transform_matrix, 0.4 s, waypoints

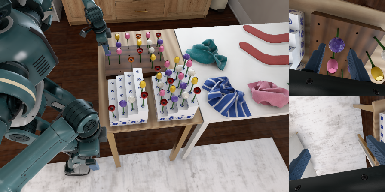R 314 -363 318, 0 0 -100, 0 100 0, 110. L 340 236 168, 14 0 -99, -2 100 0, 44. Base. Camera 418 -599 945, 9 55 -83, 99 -11 3
right matrix: -1.000 -0.001 0.000 0.314 -0.001 1.000 0.000 -0.363 0.000 0.000 -1.000 0.318; gripper: 0.110
left matrix: -0.990 -0.017 0.141 0.340 -0.018 1.000 -0.002 0.236 -0.141 -0.004 -0.990 0.168; gripper: 0.044
base: 0.000 0.000 0.000

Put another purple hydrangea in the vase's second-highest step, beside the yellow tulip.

right matrix: -1.000 -0.001 0.000 0.315 -0.001 1.000 0.000 -0.363 0.000 0.000 -1.000 0.318
left matrix: -0.990 -0.018 0.142 0.340 -0.019 1.000 -0.003 0.235 -0.142 -0.006 -0.990 0.137
